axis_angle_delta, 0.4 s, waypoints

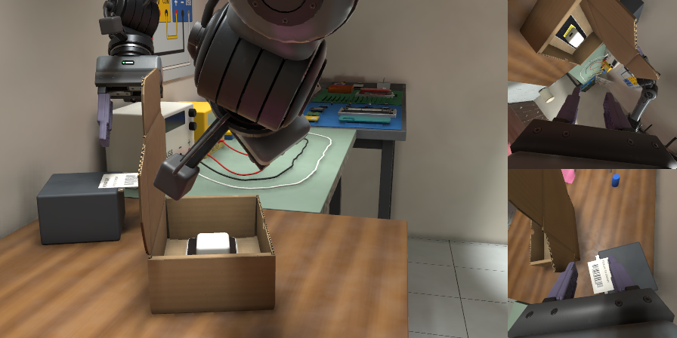R 544 -38 146, -9 58 -81, 99 15 0, 57. L 350 204 205, 13 -92 -38, 62 -22 75, 44. Base. Camera 301 761 312, 7 -96 -26, -100 -7 0

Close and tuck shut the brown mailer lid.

right position: 0.0 0.0 0.0
left position: 6.7 2.0 1.6; rotation: -0.34 0.89 0.31 37.3
base: 0.0 0.0 0.0
